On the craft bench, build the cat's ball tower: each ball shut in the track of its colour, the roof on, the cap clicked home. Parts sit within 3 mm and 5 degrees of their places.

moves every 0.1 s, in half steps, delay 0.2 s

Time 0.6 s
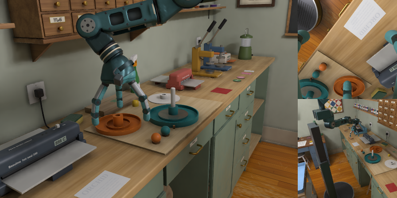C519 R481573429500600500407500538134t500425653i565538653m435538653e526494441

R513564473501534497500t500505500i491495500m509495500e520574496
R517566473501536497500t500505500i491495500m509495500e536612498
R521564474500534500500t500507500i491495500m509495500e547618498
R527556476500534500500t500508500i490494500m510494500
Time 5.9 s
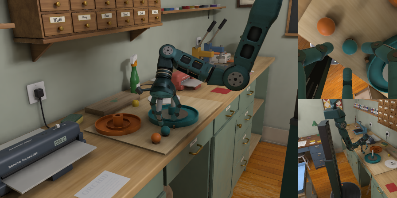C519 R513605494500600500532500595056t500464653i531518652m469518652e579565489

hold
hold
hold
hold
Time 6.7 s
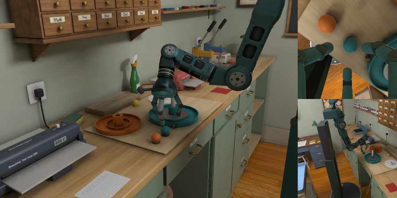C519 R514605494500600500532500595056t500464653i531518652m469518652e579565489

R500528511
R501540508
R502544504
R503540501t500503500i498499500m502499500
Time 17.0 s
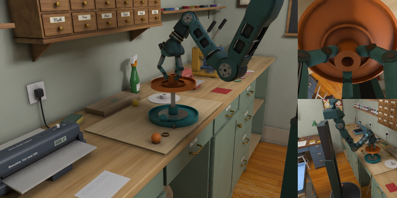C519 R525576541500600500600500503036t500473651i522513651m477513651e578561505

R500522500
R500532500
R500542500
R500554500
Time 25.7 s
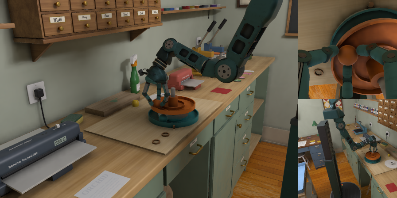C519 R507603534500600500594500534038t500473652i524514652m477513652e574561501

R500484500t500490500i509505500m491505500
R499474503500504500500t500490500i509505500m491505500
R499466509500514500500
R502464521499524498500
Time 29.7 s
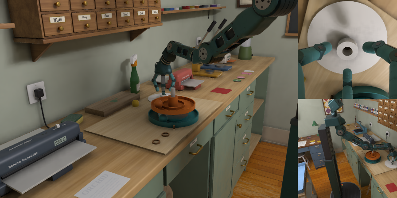C519 R516612607500600500583500444061t500461652i533519652m466519652e565552540

R500504500
R500510500
R500516500
R500526500
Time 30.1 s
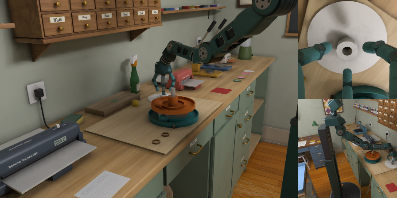C519 R516612607500600500583500444061t500461652i533519652m466519652e565551540

R500532500t500502500i499499500m502499500
R500528500t500507500i494496500m507496500
R500520500t500511500i491495500m510494500
R500510500t500511500i491495500m510494500
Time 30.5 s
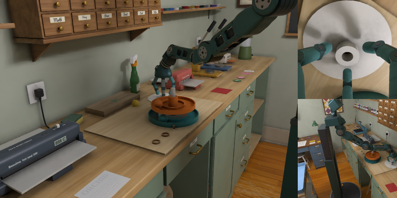C519 R516618607500600500583500444057t500464652i532518652m469518652e564550541

Rt500501500i498499500m502499499
Rt500507498i491495497m510494496
Rt500514494i482490491m519489490
R500498500t500520491i476486487m525485486
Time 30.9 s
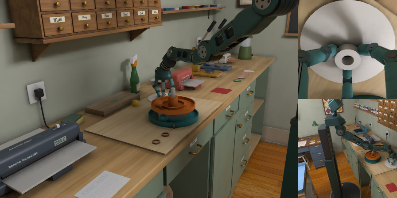C519 R516620607500600500583500444041t500471652i525514652m475514652e564550541

R500486500
R501470497498498501500t500518492m524486487
R502446484498496501500
R505424465500492500500
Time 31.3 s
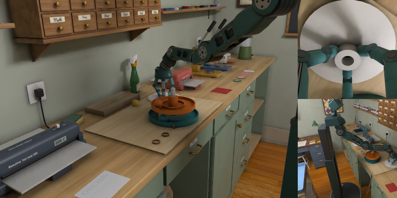C519 R516618607500600500583500444036t500474651i523513651m477513651e565550541

R506414443500490500500
R510414426500488500500
R511418417499488498500
R511424413499486498500
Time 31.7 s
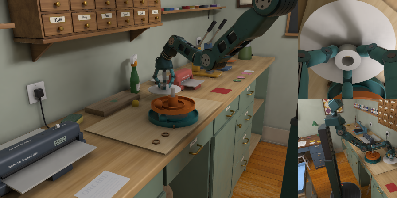C519 R518600596499600500587501450036t500474651i523513651m477513651e567560533

R511430408497486499500
R514438403497486499500
R512448395497486499500
R513460392497486499500
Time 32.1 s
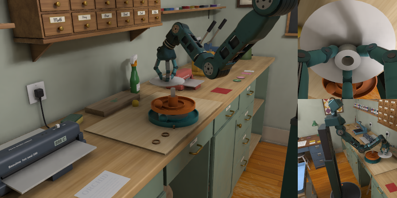C519 R520587580500600501591501458036t500474651i523513651m477513651e568565528

R514474388497486499500
R514488388497488499500
R512500400497490499500
R511508417497492499500
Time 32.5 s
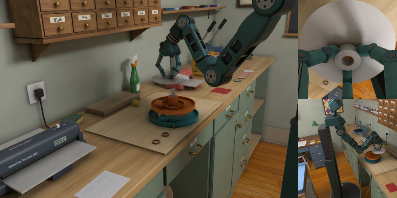C519 R523579554499600501595501468036t500474651i523513651m477513651e569572516

R507514445497494499500
R505516470499496498500
R502510488
hold
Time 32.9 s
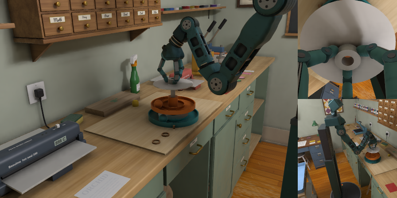C519 R525581542500600500596500472036t500474651i523513651m477513651e571576510

R498500501498500501500
hold
hold
R500504500
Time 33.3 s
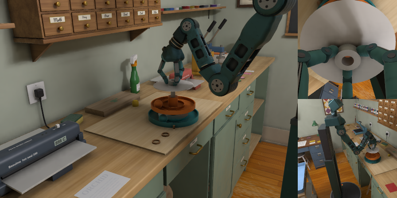C519 R525582541500600500596500472036t500474651i523513651m477513651e571576508

R498512501
R497518499
R499518498
R500520500
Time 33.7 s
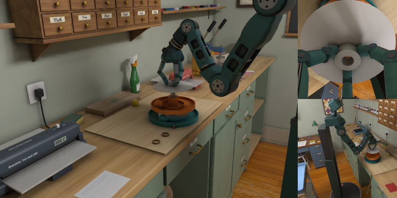C519 R524584541500600499596500472036t500474651i523513651m477513651e572577507

R500524500
R500532500
R502536499
R500528500
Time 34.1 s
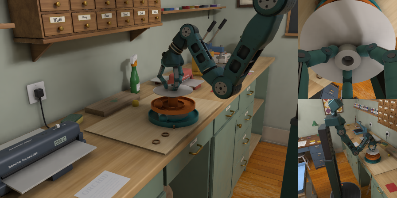C519 R524590541500600499596500472036t500474651i523513651m477513651e575579505

R500518500t500513495i483491492m519489491
R500510500t500505499i494497498m507496498
R500506500t500499500i501500500m499500500
Rt500499500
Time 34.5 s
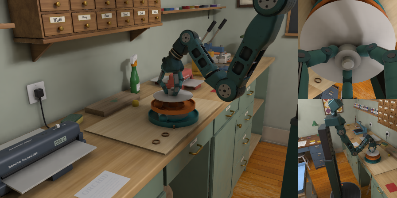C519 R524594541500600499596500472036t500473651i523513651m477513651e577580503

Rt500498500i501501500m499501500
Rt500498500i502501500m499501500
Rt500497500i503502500m497502500
hold
Rt500497500i502501500m497502500
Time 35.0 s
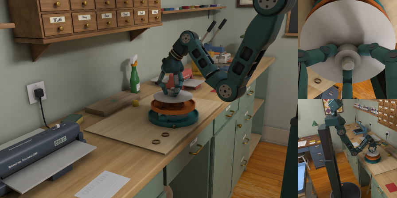C519 R524594541500600499596500472043t500470652i526515651m474515652e577580503

R500496500i501501501
R500486500t500499501i501501501m498501501
R500470500t500499501
R499454503i501501501
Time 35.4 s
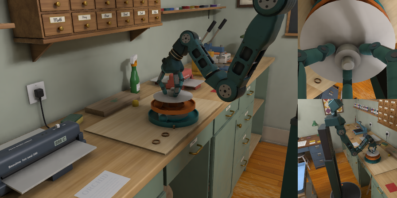C519 R524593541500600500596500472049t500467652i528516652m471516652e577580503

R490448508
R476458521
R458478535
R439498552
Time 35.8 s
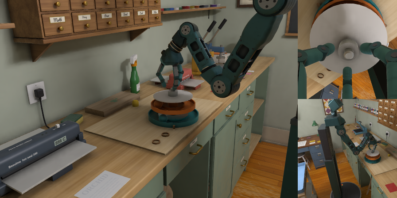C519 R522584543500600500596500472051t500466653i529517653m470517653e571576509

R427512563
R421522570503502501500
R420526573
R420528573
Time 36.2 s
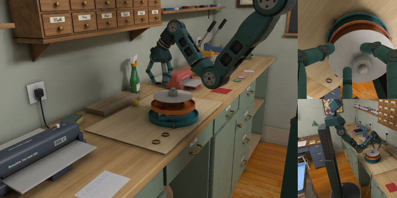C519 R510585553501600499596499472051t500466653i530517653m470517653e565571514

R417526572501502502500
R419528571
R423526569
R432524561
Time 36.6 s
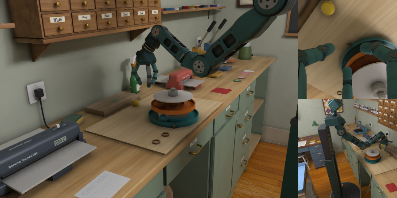C519 R493590569501600499596499471051t500466653i530517653m471517653e556561522

R445518549
R464512533
R480506519
hold
